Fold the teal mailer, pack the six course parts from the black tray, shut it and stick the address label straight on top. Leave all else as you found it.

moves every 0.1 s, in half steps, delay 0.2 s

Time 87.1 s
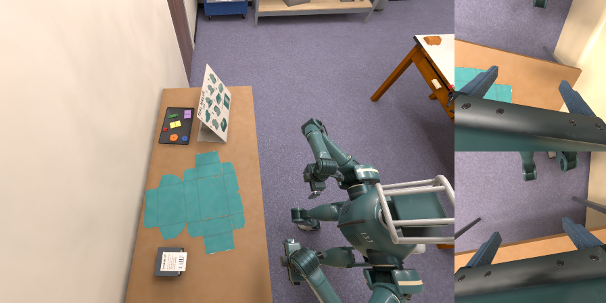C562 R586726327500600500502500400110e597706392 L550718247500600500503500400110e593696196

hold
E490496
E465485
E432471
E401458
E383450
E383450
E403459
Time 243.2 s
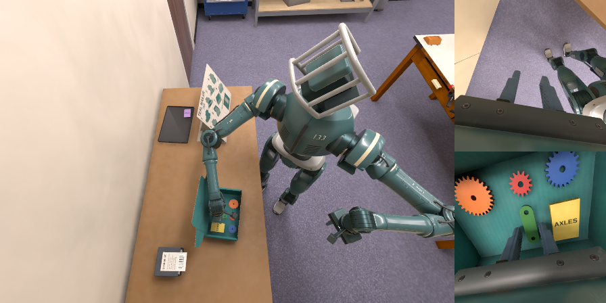C562 R478771301500600500487500401031e472695372 L599718276500600500465500594036e673673278

R503382528500502500520
R505400556502506500500
R507420576502508502500
R507454558502506502500
R503482524
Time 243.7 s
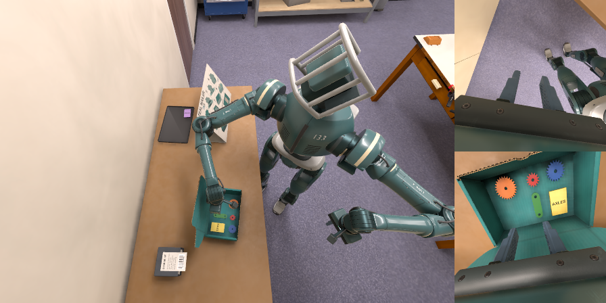C562 R479743311498600500484500401051e463682384 L599718276500600500465500594036e673673278

R500500504
hold
R500498510
R506478552500504502500
R510458598500508504500
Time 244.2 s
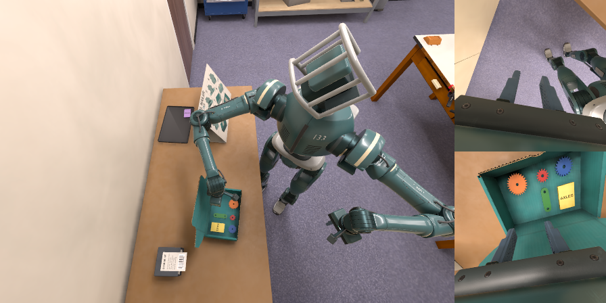C562 R480740315498600500483500401051e462681387 L599718276500600500465500594036e673673278

R512446626500512504500
R510446630502512504500
R506446626502512504500
R502446624502512504500
R490446625504514504500
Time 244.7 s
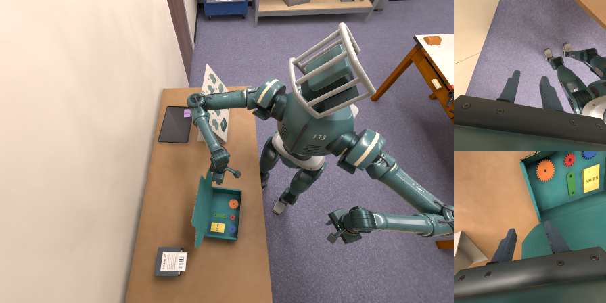C562 R482728344494600501474499403051e458675413 L599718276500600500465500594036e673673278

R477448621504518504500
R463448618504524504500
R453450616504528504500
R441450615506530504500
R435450613506530506500
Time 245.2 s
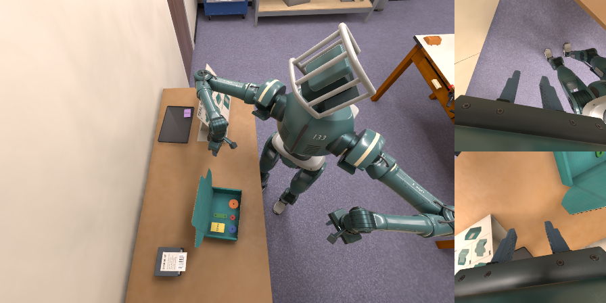C562 R476714375491599504458500409051e466670445 L599718276500600500465500594036e673673278

R431450611504530506500
R431450611504530504500
R431450613504530504500
R431454613504530504500
R431464613504530506500e558486545
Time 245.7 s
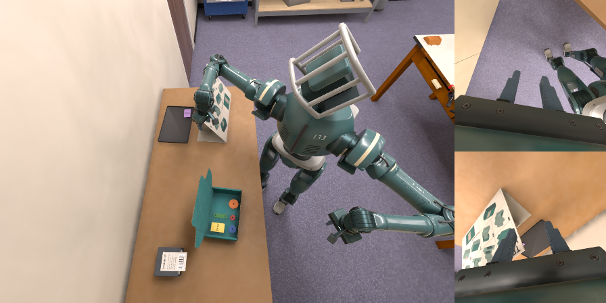C562 R459701404489599510435500424051e483670468 L599718276500600500465500594036e673673278

R431474615504530506500e560464541
R431484617506536504500e558440533
R433494617506540504500e551430522
R431506619506544504500e541430510
R429516621506544504500
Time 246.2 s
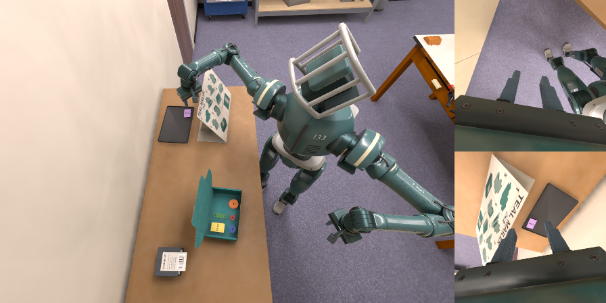C562 R442695434490598516415501447051e498659477 L599718276500600500465500594036e673673278

R429522621506544504500
R429526621506544504500
R429526621508544504500
R435524615508542504500
R459516574506528502500
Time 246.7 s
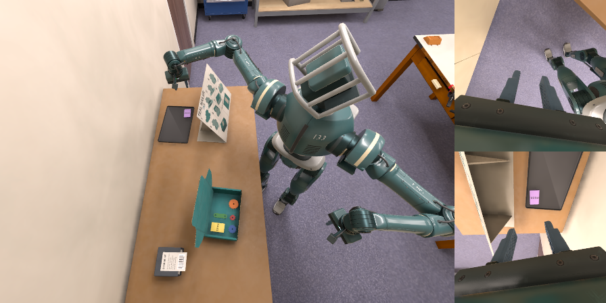C562 R423701468498597524401501488051e497654476 L599718276500600500465500594036e673673278

R483508529
hold
hold
hold
R500502502e500488498
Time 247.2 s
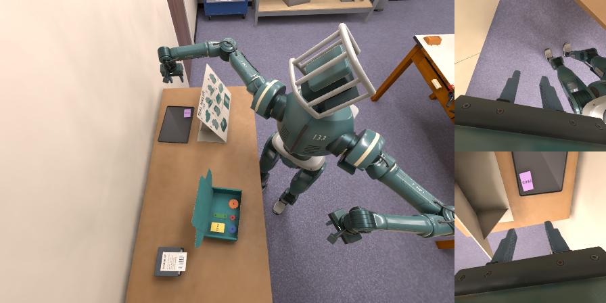C562 R420702474499597526400500496051e493655474 L599718276500600500465500594036e673673278

Re504468494
Re503454488
Re503450484
R500502502498500500500e503452482
Re499452478
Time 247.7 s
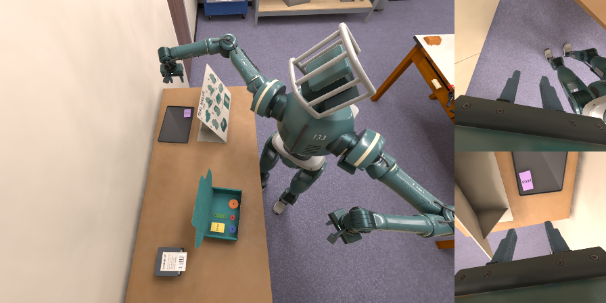C562 R420703475499596526400500496051e494647471 L599718276500600500465500594036e673673278

R502500502e499452474
Re497452470
R502500500e494452466
R502500502500502500500e492456464
Re490460462
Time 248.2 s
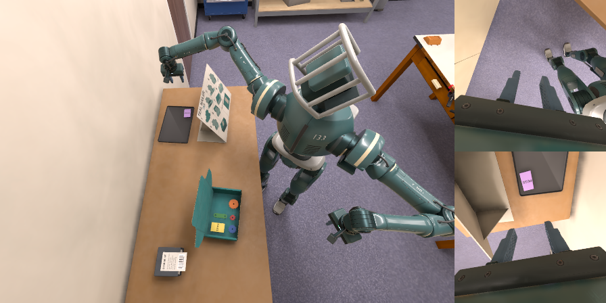C562 R420703474499597526400500496051e493634464 L599718276500600500465500594036e673673278

R500500502e488464460
R500498502e488466458
R500498502e488470456
R502500502e486472455
Re489482468
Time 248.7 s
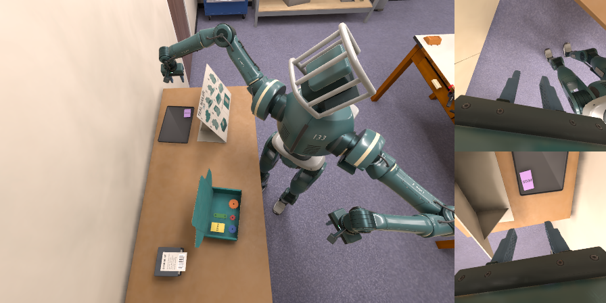C562 R420703475499597526400500496051e490625454 L599718276500600500465500594036e673673278

hold
hold
hold
R500542500
R500586500
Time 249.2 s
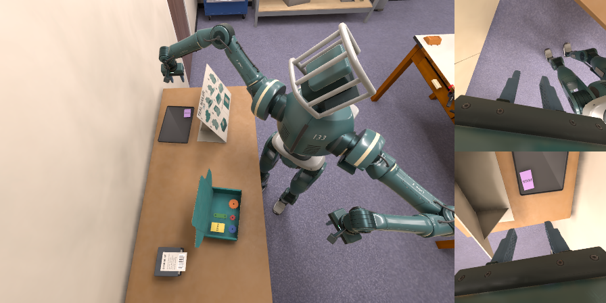C562 R420703475499597526400500496051e489622450 L599718276500600500465500594036e673673278

R502608500
R500606500
R502604500
R502604498
R500604498
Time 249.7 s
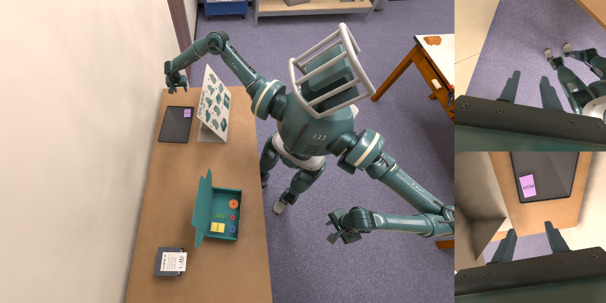C562 R420731475499597526400500497051e482633452 L599718276500600500465500594036e673673278

R500606498
R500604500
R502596500
R502562500
R500522500
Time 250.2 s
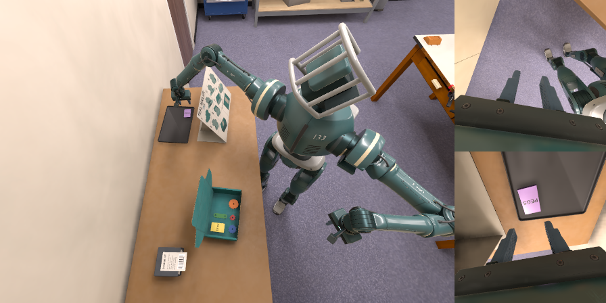C562 R420755475499597526400500497051e474651454 L599718276500600500465500594036e673673278

hold
hold
R498502500494534504532
R496504500490568508500
R496506500488586511500
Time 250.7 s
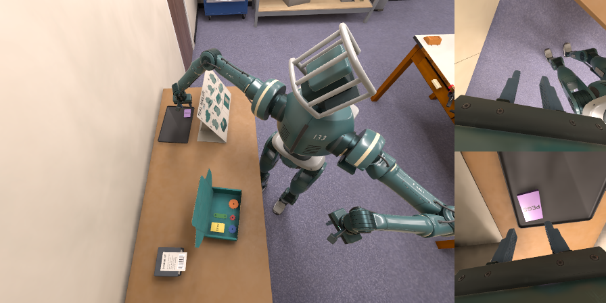C562 R419758475500597525400499505055e474654455 L599718276500600500465500594036e673673278

R498506500488586511500
R498506500488586511500
R496506500490584510500
R496506500491586512500
R498508500489584513500
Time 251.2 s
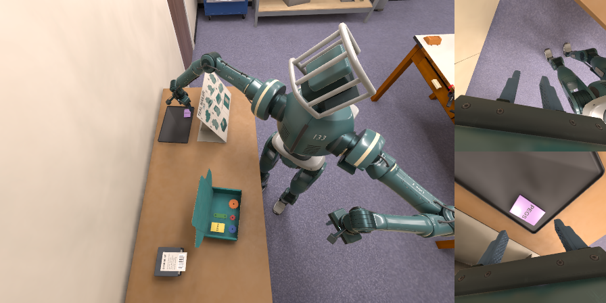C562 R419760475505599511433495574083e474659456 L599718276500600500465500594036e673673278

R496506502489586513500
R496506502490580510500
R498504502494550506500
R500500500498518502500
hold
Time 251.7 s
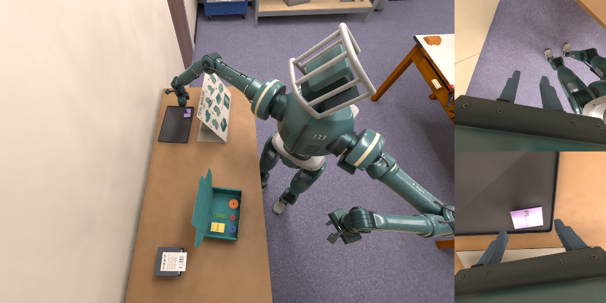C562 R418761475500600500495500600083e474660456 L599718276500600500465500594036e673673278

hold
R502538494500498500494
R504570490
R504576492
R500556496
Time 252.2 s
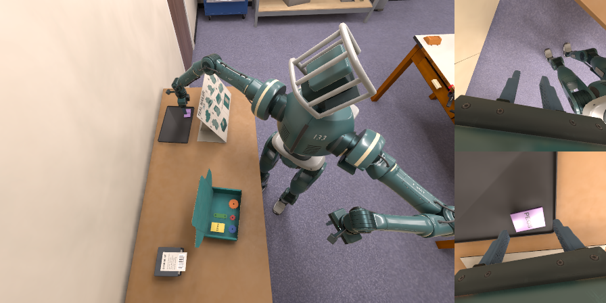C562 R418770473500600500496500600077e474666457 L599718276500600500465500594036e673673278

R500536498
R500522500
R500510500
hold
hold
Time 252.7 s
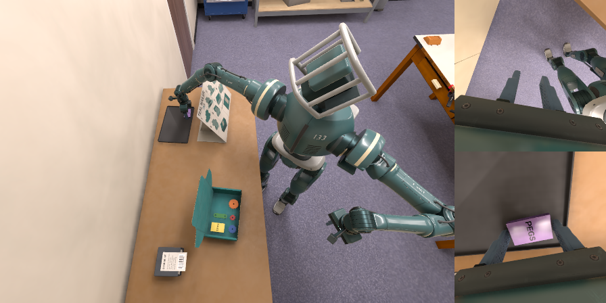C562 R418776473500600500496500600077e474675458 L599718276500600500465500594036e673673278

R500508500500500500493
hold
R500506500
R502506500502500498493
hold
R502506500500500500493
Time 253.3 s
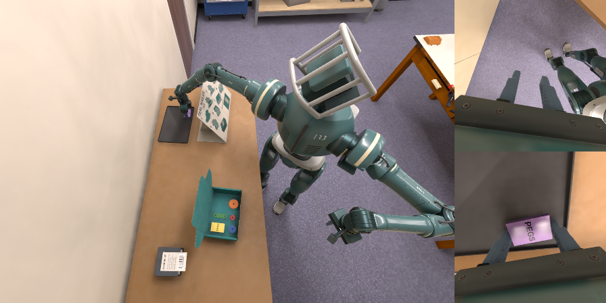C562 R418776473500600499496501600070e474675458 L599718276500600500465500594036e673673278

hold
hold
hold
R502502500
R502496500
R502470502
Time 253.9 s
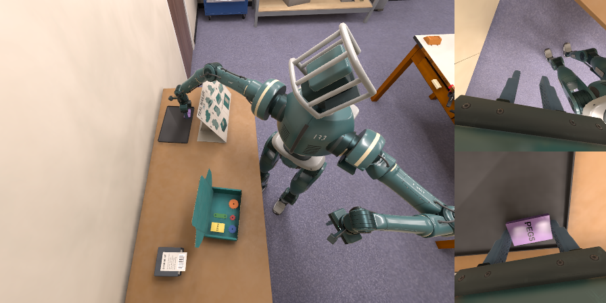C562 R418776473499600499496501600069e474674458 L599718276500600500465500594036e673673278

R500438502
R500420502
R500428500
R500454500
hold
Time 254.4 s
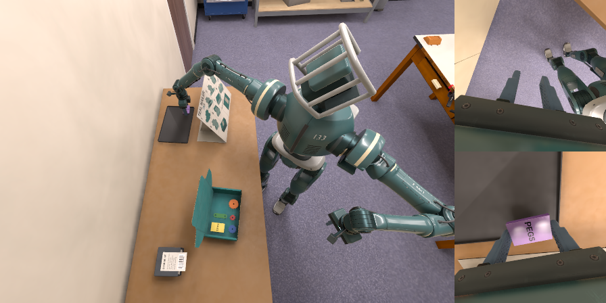C562 R418763473499600500496500600069e474660456 L599718276500600500465500594036e673673278

hold
R498500502
hold
R500500500
hold
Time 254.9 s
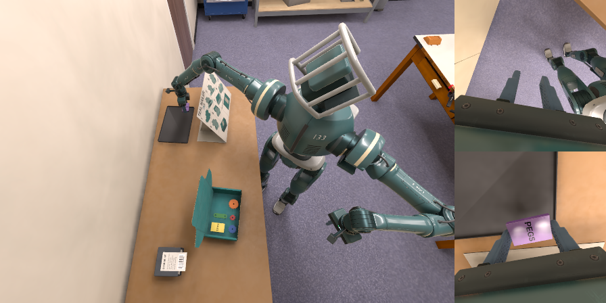C562 R418760473500600499496501600069e474658456 L599718276500600500465500594036e673673278

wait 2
R500500498e504502506
Re509506514
hold
Re511510518
R498500498
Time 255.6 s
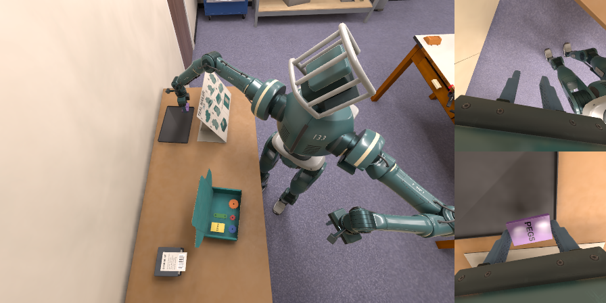C562 R418760473500600499496501600069e475659457 L599718276500600500465500594036e673673278

Re511510516
hold
Re509510514
R500500500
Re509512514
